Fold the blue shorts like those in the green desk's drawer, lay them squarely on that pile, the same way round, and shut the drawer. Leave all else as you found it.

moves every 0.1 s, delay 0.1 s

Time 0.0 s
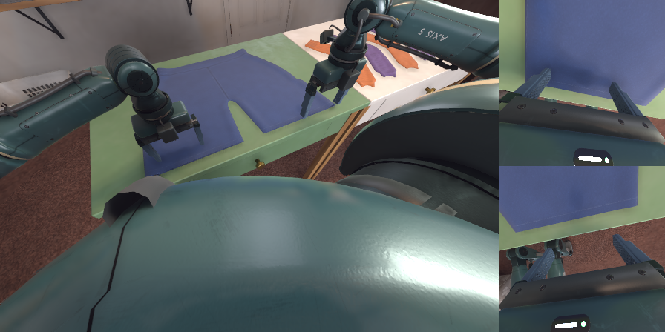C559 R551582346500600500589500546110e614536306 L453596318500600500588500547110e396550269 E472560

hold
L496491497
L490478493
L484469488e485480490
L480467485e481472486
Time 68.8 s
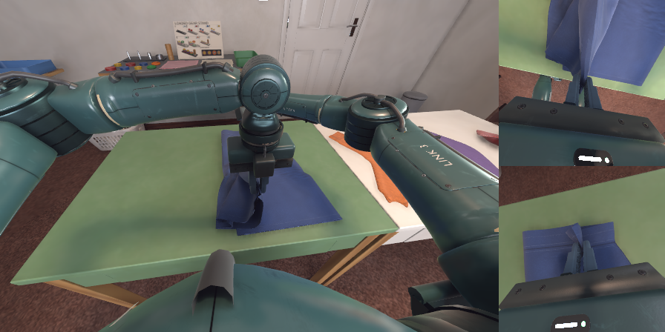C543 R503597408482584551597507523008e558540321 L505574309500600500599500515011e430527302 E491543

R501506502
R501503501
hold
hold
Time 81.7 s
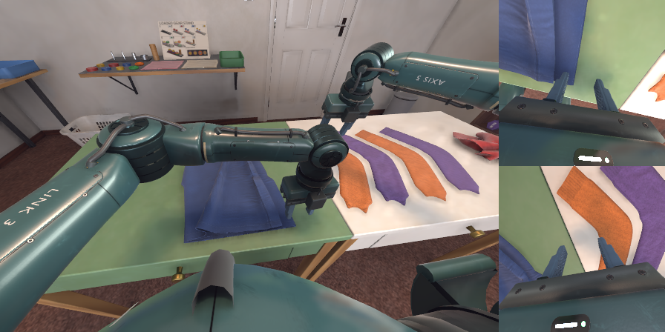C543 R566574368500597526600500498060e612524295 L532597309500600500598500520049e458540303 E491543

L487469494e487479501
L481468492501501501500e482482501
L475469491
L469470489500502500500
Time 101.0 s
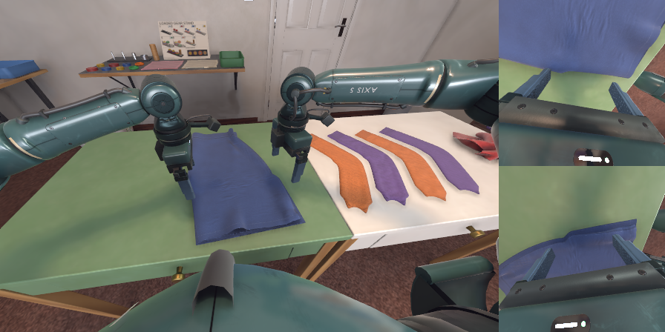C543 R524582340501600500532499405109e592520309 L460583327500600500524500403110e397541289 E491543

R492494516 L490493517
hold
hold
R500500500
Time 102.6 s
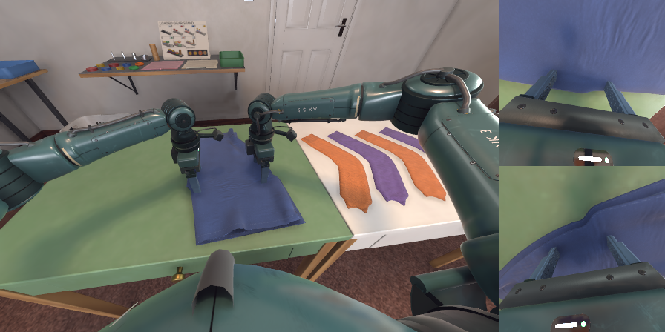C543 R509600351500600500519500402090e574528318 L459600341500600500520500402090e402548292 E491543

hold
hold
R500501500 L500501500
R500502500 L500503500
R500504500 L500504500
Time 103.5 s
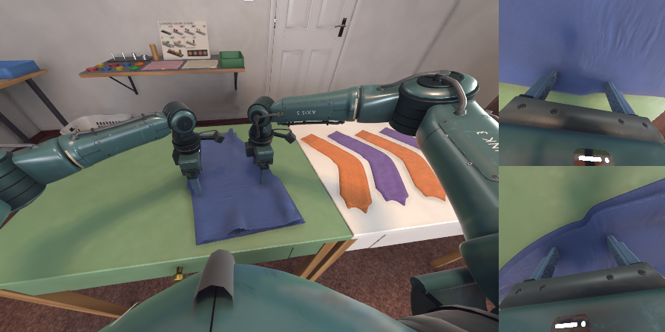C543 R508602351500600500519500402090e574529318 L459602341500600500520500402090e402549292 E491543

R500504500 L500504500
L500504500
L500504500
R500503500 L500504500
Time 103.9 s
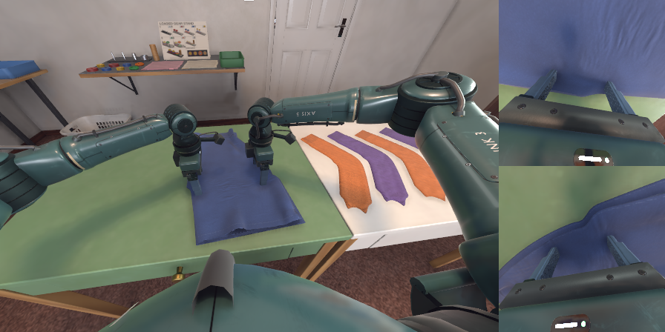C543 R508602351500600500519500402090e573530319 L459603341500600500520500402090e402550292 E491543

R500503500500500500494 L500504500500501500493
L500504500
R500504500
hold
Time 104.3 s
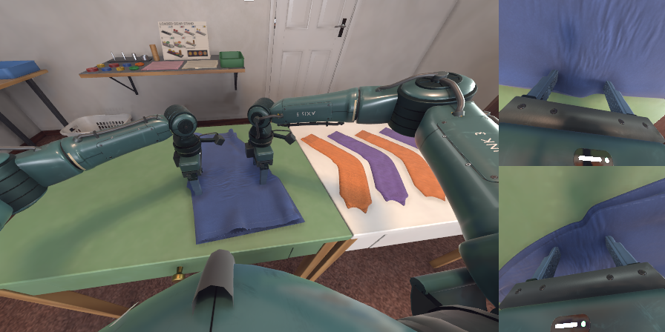C543 R508602351500600500519500402085e573530319 L459604341500600500519500402084e402550292 E491543

R500503500500500500494 L499504500500500500495
hold
R501504500500500500494 L500504500500499500494
hold
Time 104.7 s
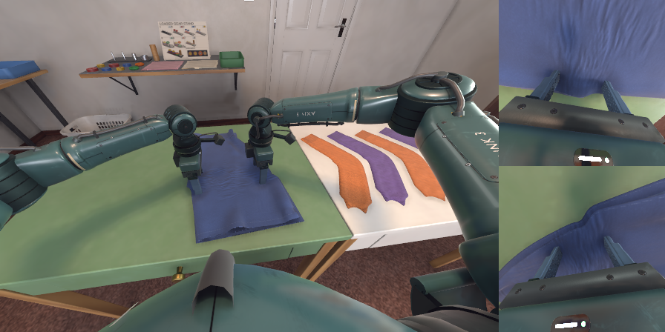C543 R508602351500600500519501402080e573530319 L459604341500600500519500402080e402550292 E491543

R501503500500500500495 L499504500500500501494
hold
R500504500500500500494 L499504500500500500494
hold
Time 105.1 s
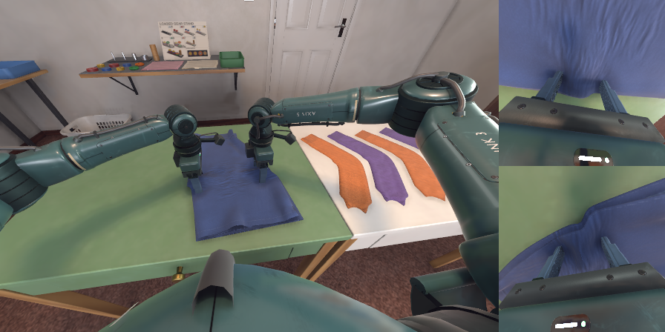C543 R508602351500600501519501402070e574530319 L459604341500600500519500402069e402550292 E491543

R500503500500500499494 L500504500500500500495
hold
R501504500500500500494 L499504500500500501494
hold
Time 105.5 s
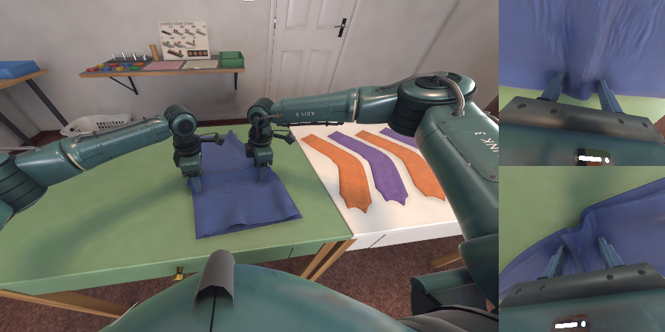C543 R508602351500600501519501402060e573530319 L459604341500600500519500402060e402550292 E491543

R501503500500501500495 L500504501500500500494
hold
R501504501500500500494 L499504500500500500494
hold
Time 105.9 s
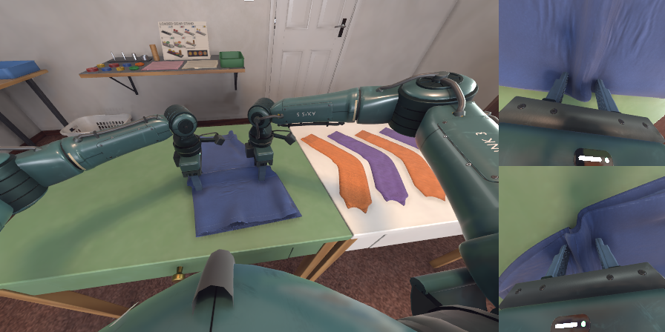C543 R508602351500600501519501402050e574530319 L459604341500600500519500402050e402550292 E491543

R501504500500500499494 L499504500500500500494
hold
R501503500500500500494 L500504500500499501494
hold
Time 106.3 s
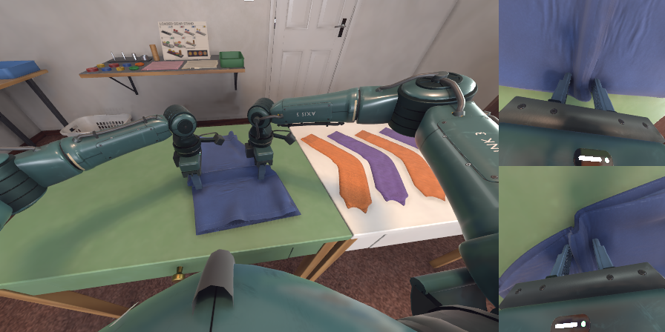C543 R508602351500600501519501402039e573530319 L459604341500600500519500402039e402550292 E491543

R500504500499500500495 L500504500500500500495
hold
R501504500500500499494 L499504500499500500493
hold
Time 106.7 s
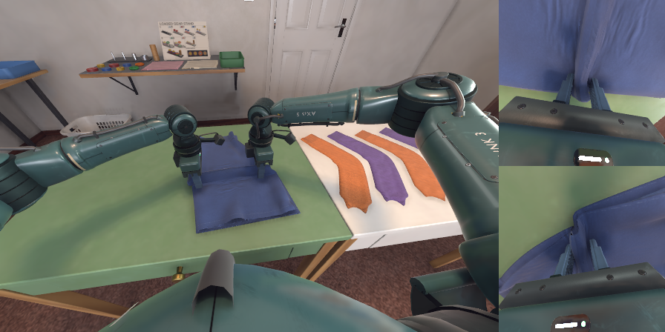C543 R508602351500600500519501402030e574530319 L459604341500600501519501402030e402550292 E491543

R501503500500500500493 L499504500500500500494
hold
R501504500499500500494 L499504500500500501493
hold
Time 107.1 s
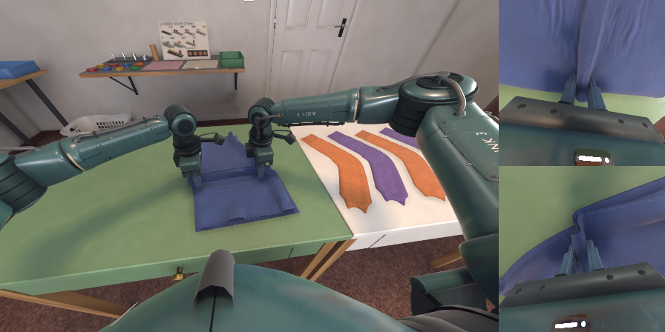C543 R508602351499600501519501402019e574530319 L459604341500600501519501402020e402550292 E491543

R501504500500500499494 L499504500499500500494
hold
R500504499500500500494 L499504501500499500494
R501504499499501500500
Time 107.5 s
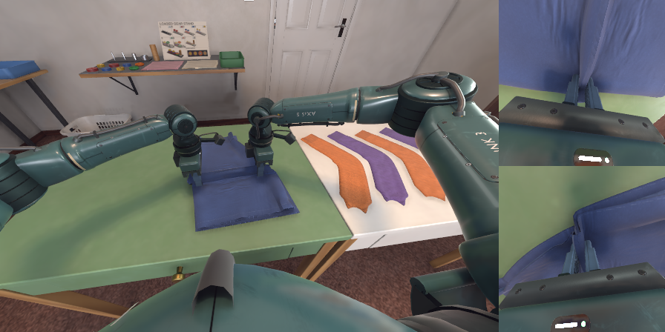C543 R508602351500600501520501402012e574530319 L459604341500600500519500402013e402550292 E491543

R501504499499501500495 L499504500500500501495
R501504499499500499495 L499504500500500500495
hold
hold
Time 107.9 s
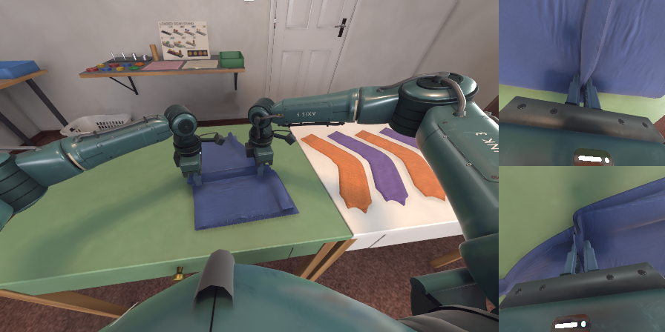C543 R508602351499600501519501402009e574530319 L459603341500600500519501402008e402550292 E491543

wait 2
R501500499 L499501500
R501497499 L499497500499500501500
R501493499 L499492501
R501489500 L499489501
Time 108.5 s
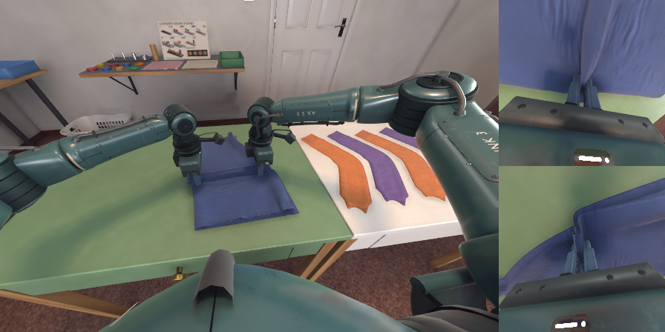C543 R508602351500600501519501402009e574529318 L459603340500600500519500402008e402550292 E491543

R501487500 L499487500
R501487500499500500500 L499487499
R501488500 L499487500
R501488500 L499487500
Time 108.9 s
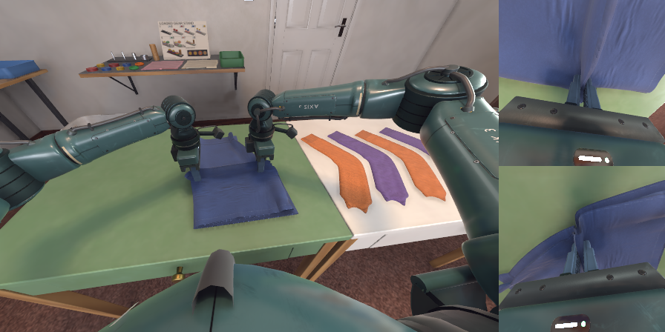C543 R508597351500600500519500402009e574527318 L459598341500600500519500402008e402547292 E491543

R501488500 L500487500
R501488500 L500487500
R501489500 L499489500
R501491500 L499491500
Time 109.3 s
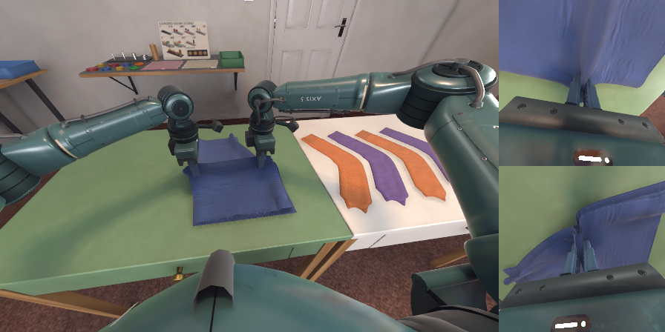C543 R509592351500600500519500402009e575525317 L459592341500600500519500402008e402545293 E491543

R501495500 L499495500
hold
hold
R501494501 L499493500
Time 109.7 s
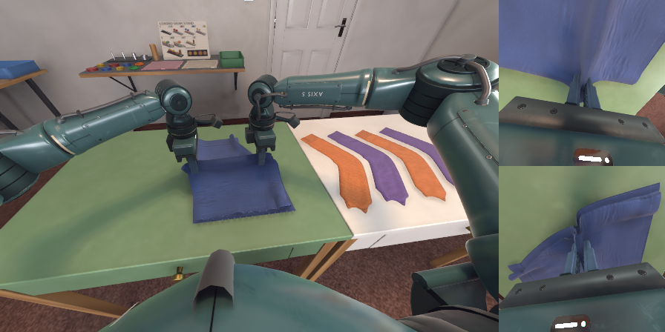C543 R509589350500600500519500402009e575524317 L459590341500600500519500402008e402544293 E491543

R501487501 L500487500
R500483501501500500500 L500483500501500500500
R500483501 L500482501
R500481501502500500500 L499481501502500500500
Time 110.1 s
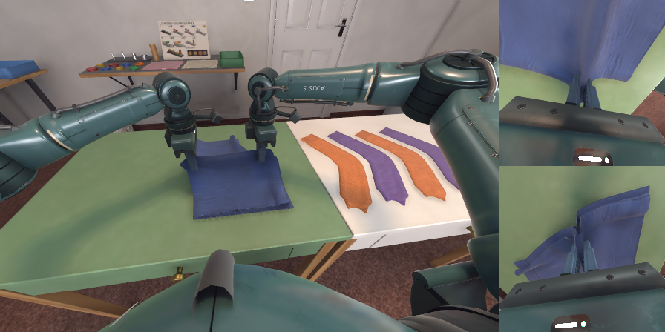C543 R509585351500600500520500402009e575522317 L459586341500600500519500402008e402542293 E491543

R500480501 L499480501
R500480500501501500500 L499479500501500501500
R500479501501501500500 L500478501501500501500
R499478501502500500500 L500478501e502484500
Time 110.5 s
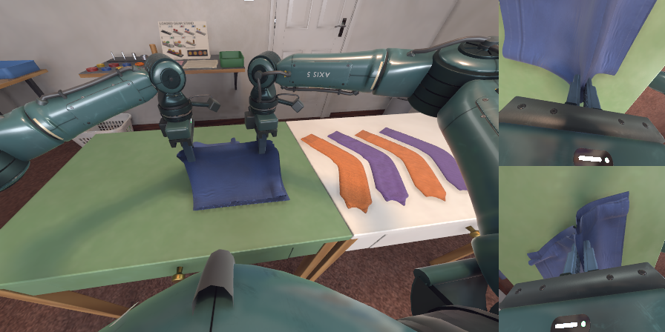C543 R508577351499600502519502402009e575519316 L459577341499600502519502402008e403538293 E491543

R499478501502500500500e498487496 L500477501502501500500e500480498
R499477501502500500500 L500477501502501500500e501477498
R499475501502501500500 L500475502503500500500e501480498
R499474502503501500500 L499473504503500500500e502482498
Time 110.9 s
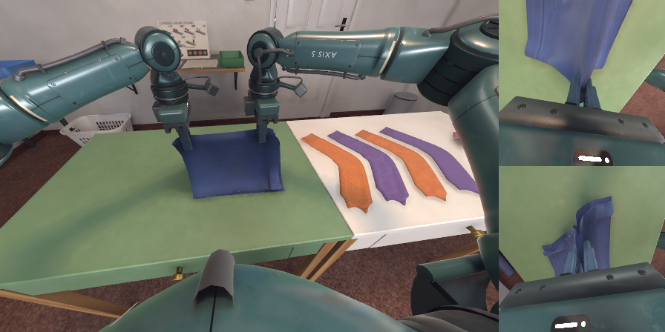C543 R508567351499600505519505402009e575513314 L459568342499600505518505402008e403530293 E491543

R498472505504501501500 L499471505504501500500e502480497
R498470507504500501500 L498471507504501501500e505476497
R498469508504501500500 L498470509504501501500e506478497
R498471509504501500500 L498471511504501501500e508482499
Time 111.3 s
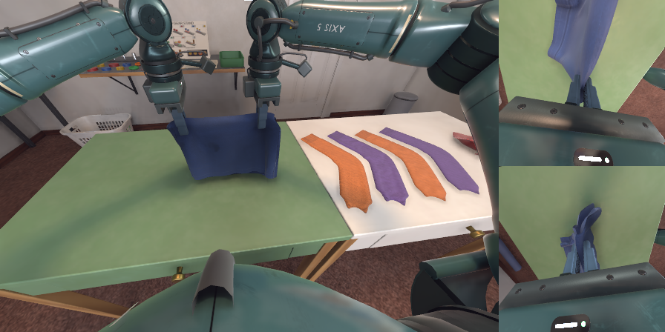C543 R507556353498600509518509402009e574509312 L459556344498600510518510402008e404522292 E491543

R498473511504501501500 L497473512504501501500
R498476512505500501500 L497477513504501501500
R498481513505500500500 L497481514504500501500
R497487514504501500500 L497487515504500501500
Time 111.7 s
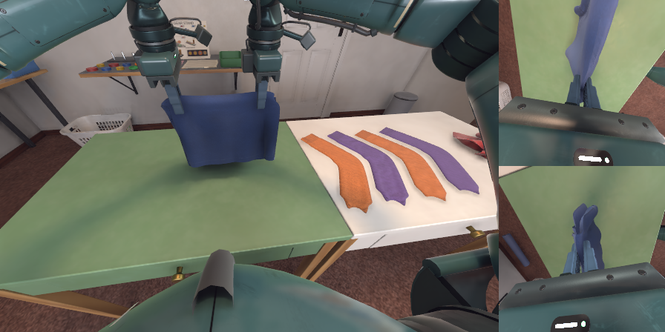C543 R507544357498599515517515403009e571504311 L458545349497599515516515403008e408515292 E491543

R497491514504501501500 L497492515505501501500
R497494516504501501500 L497495517505501500500
R497495517505500501500 L497496518504500500500
R497497519504500500500 L496497520504500501500
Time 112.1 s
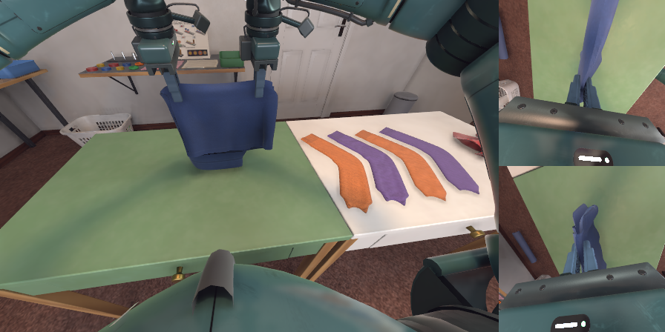C543 R505540363497598521515521403009e567503311 L456541356497598521515521404008e410514292 E491543

R497497521504500500500 L496497521504500501500
R496498522504500500500 L496497522504501501500
R496498522504501501500 L496497523504501501500
R496498523504501501500 L496497524504500500500
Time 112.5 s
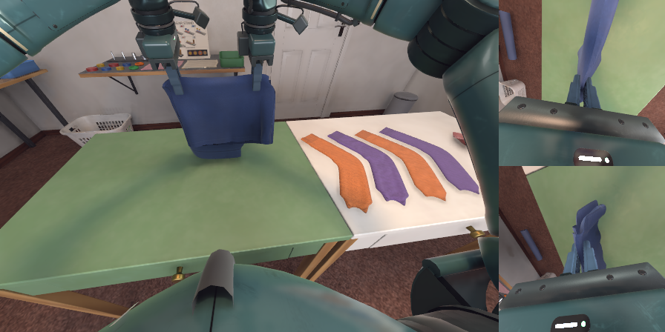C543 R504539372497597526515526405008e562504312 L455540364496597526515526405008e415514294 E491543

R496498523504500500500 L496498523503500500500
R496498522503500500500 L496498523503500501500
R496499522503500501500 L496498522504500501500
R497499522503500501500 L497498521
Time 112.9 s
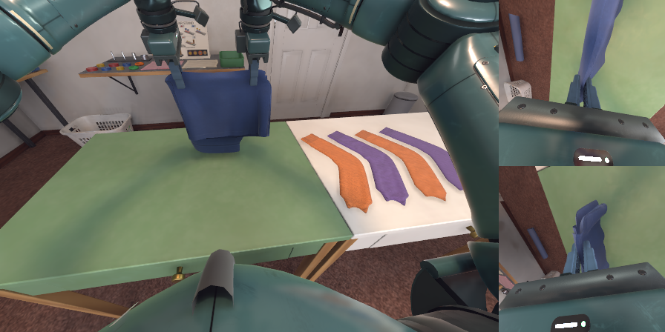C543 R502538382496595530514530406008e555506313 L453539374495595530514530406008e421514296 E491543

R497499519503500500500 L497499519503500500500
R498499511 L498499512
hold
R500499501501500500500
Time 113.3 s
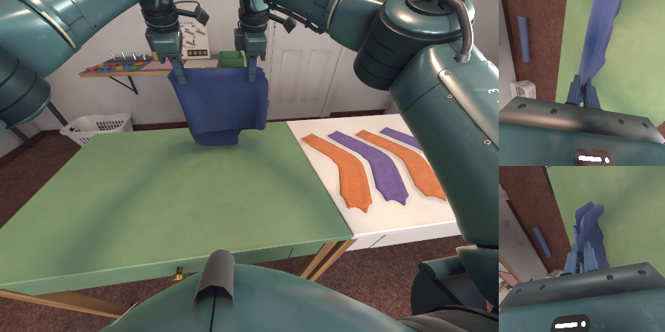C543 R501538389496594533514533407008e547508314 L452539382495594533514534407008e428514298 E491543

R500499500
hold
hold
hold
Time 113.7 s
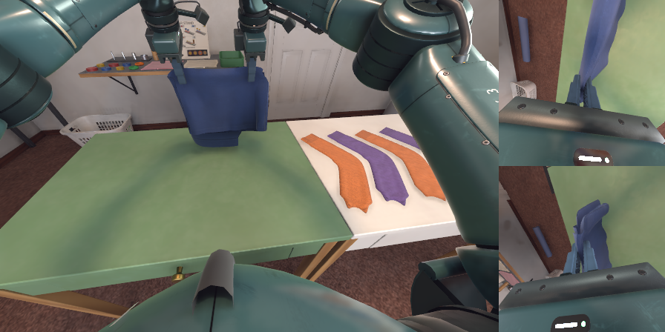C543 R501538389496594534514534407008e547508314 L452539382495594533514534407008e428514298 E491543

hold
B498503500
B494508500
B491514500
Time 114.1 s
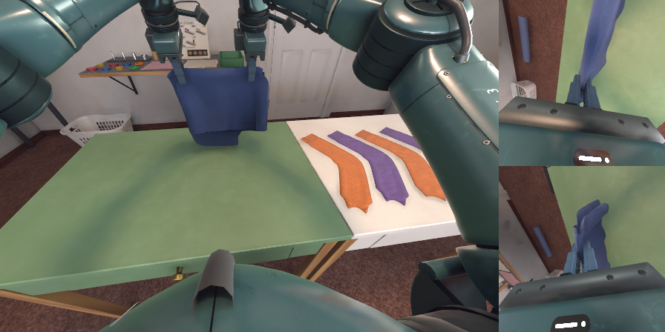C543 R501538389495594533514534407008e547508314 L452539382495594533514534407008e428514298 E491543

B487519500
B484524500
B482527500
B480531500
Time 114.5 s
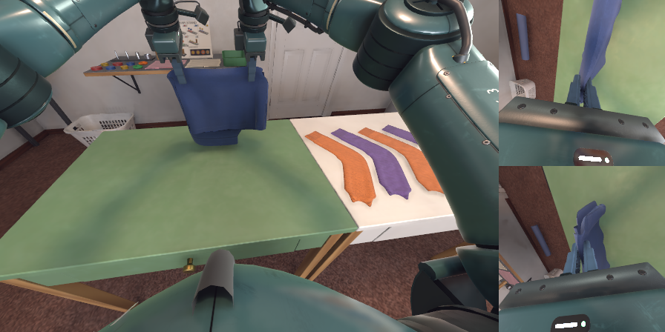C543 R501538389495594533514534407008e547508314 L452539382495594533514534407008e428514298 E491543

B478534500
B476536500
B475537500
B474538500
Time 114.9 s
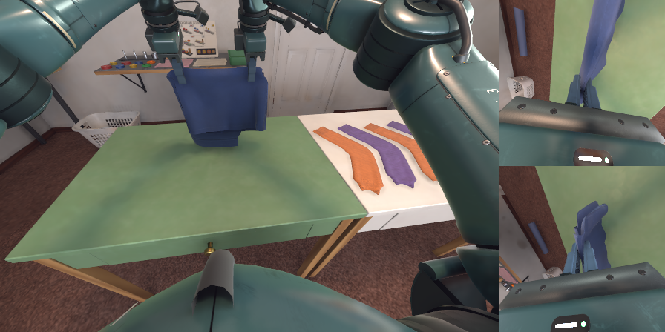C543 R501538389495594534514534407008e547508314 L452539382495594533514534407008e428514298 E491543

B474538500
B475537501
B476535500
B478533500
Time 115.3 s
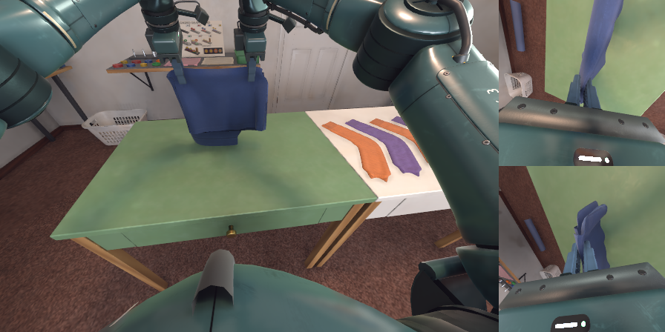C543 R501538389496594534514534407008e547508314 L452539382495594533514534407008e428514298 E491543

B480530500
B482527500
B485523500
B488518500
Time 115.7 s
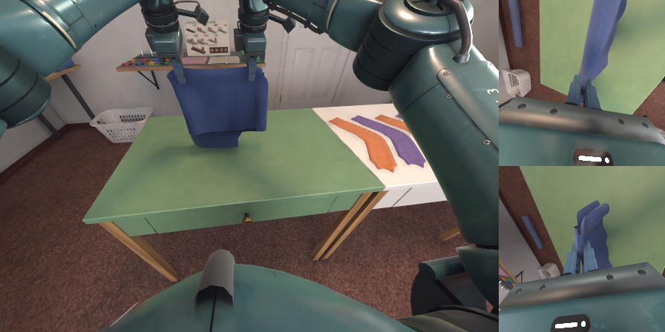C543 R501538389496594534514534407008e547508314 L452539382495594533514534407008e428514298 E491543

B491513500
B494508500
hold
hold
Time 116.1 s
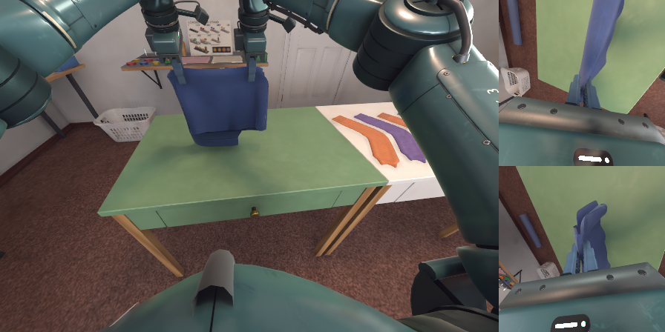C543 R501538389496594534514534407008e547508314 L452539382495594533514534407008e428514298 E491543

hold
hold
hold
hold
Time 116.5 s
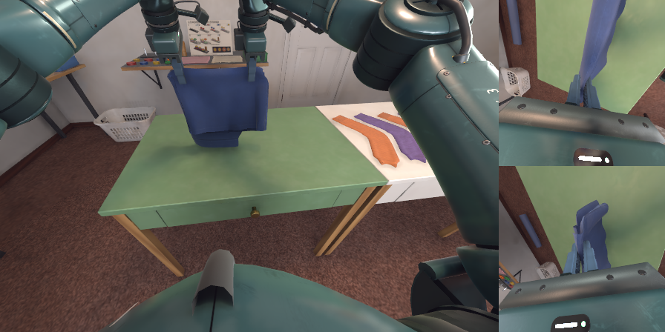C543 R501538389495594534514534407008e547508314 L452539382495594533514534407008e428514298 E491543

hold
hold
hold
hold
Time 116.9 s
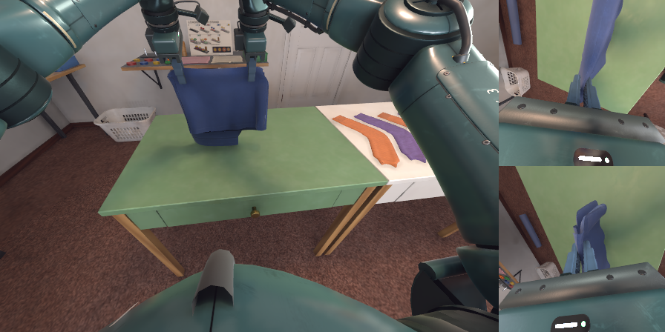C543 R501538389496594534514534407008e547508314 L452539382495594533514534407008e428514298 E491543

hold
hold
hold
hold
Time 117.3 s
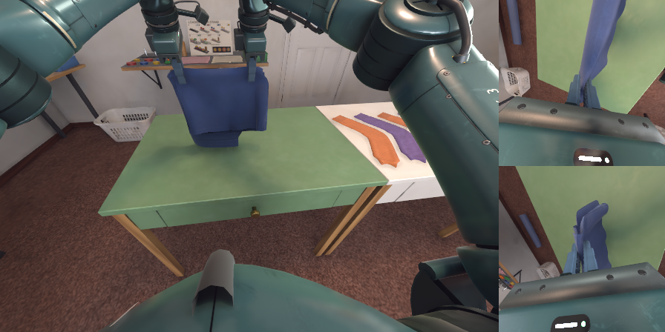C543 R501538389496594534514534407008e547508314 L452539382495594533514534407008e428514298 E491543

hold
hold
hold
hold
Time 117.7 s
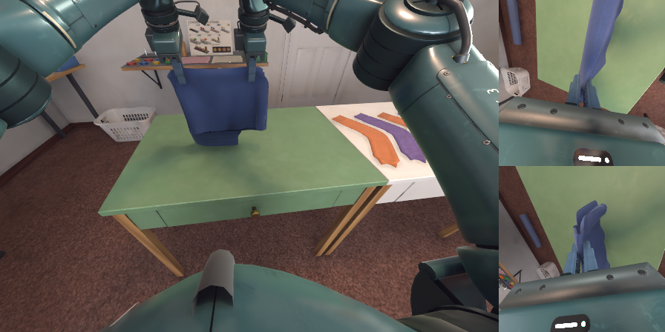C543 R501538389496594534514534407008e547508314 L452539382495594533514534407008e428514298 E491543

hold
hold
hold
hold
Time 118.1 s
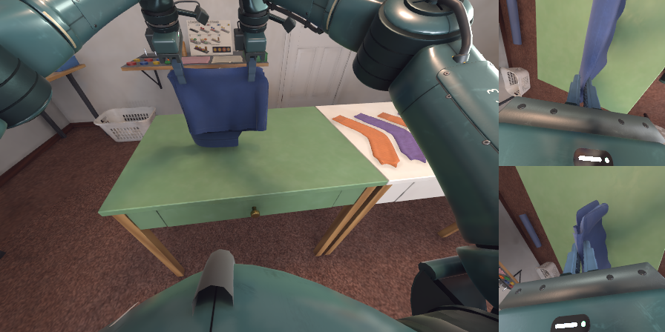C543 R501538389496594534514534407008e547508314 L452539382495594533514534407008e428514298 E491543

hold
hold
hold
R500505499501500500500 L500505499501500500500
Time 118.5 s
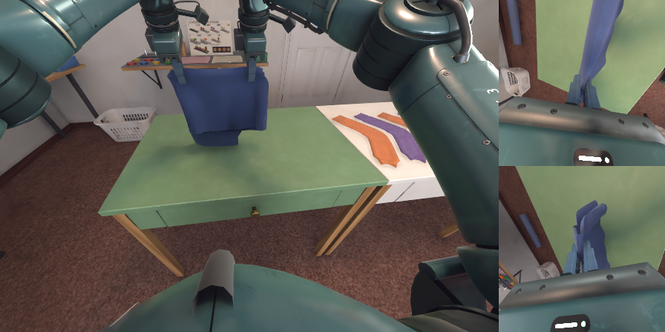C543 R501538389496594534514534407008e547508314 L452539382495594533514534407008e428514298 E491543

R501511498502500500500 L500511499502500500500
R501514497503500501500 L501514498503501500500
R501514496503500501500 L501514497503501501500
R501514495503500501500 L501514496503500501500
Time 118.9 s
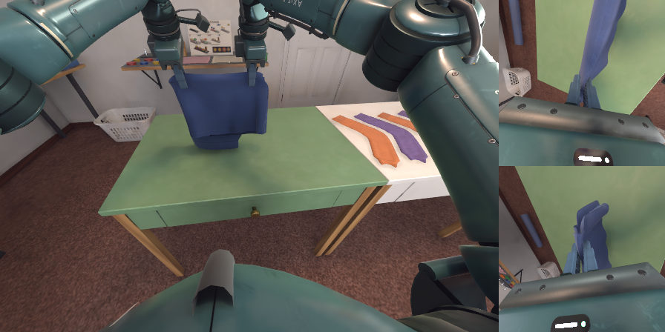C543 R501542389495593536514536408008e552509314 L452543381495593536514536408008e423516298 E491543

R501514495503501501500 L501514496503500500500
R501513494503501501500 L501514494503500500500
R501513491503500500500 L501514493503500500500
R502514490503499500500 L501514491503500500500
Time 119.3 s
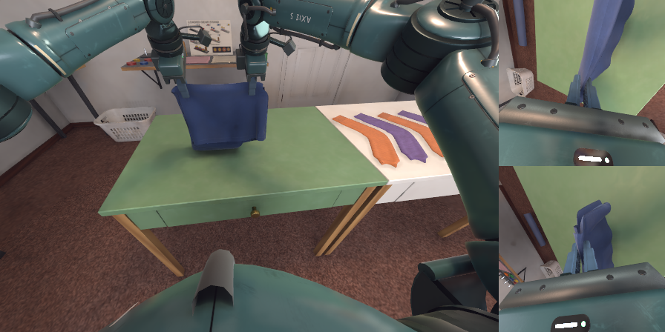C543 R501548386494592540513540409008e559510315 L452549379494592540513540409008e416520297 E491543

R502514489 L501514489503500500500
R502514488502500501500 L502514487503500501500
R502514486503500501500 L502515486503500501500
R503514485504500500500 L502514485e484504492
